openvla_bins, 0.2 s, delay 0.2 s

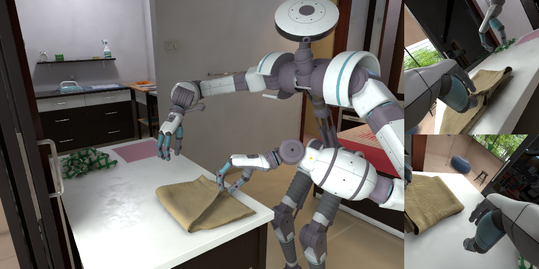R -125 80 1159, 0 97 24, -52 20 -83, 48, tips 21 23 153, 30 92 154, 6 92 155. L 89 184 1001, -49 83 26, 87 46 17, 15, tips 21 -40 153, 30 -75 155, 6 -75 154. Base. Camera 1394, -3 -95 -30

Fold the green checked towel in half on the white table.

128 128 128 128 128 128 104 128 128 128 128 128 128 128 128 128 135 127 128 127 135 113 52 128 130 128 128 126 128 128 126 128 128 128 128
